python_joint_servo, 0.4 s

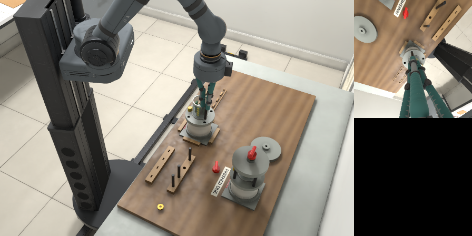R joints 63 -69 28 116 -11 42 28, 462 -107 207, 0 0 -100, -55 -84 0, 8. Torso joints 907. Base. Camera 482 -1013 1070, -9 69 -72, 99 13 0
arm.servo_j([1.105, -1.205, 0.495, 2.018, -0.190, 0.729, 0.492])
arm.gripper.move(0.008)
torso.move(0.907)
base.move(0.000, 0.000, 0.000)

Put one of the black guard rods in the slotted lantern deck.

arm.servo_j([1.111, -1.217, 0.533, 2.033, -0.162, 0.666, 0.509])
arm.gripper.move(0.000)
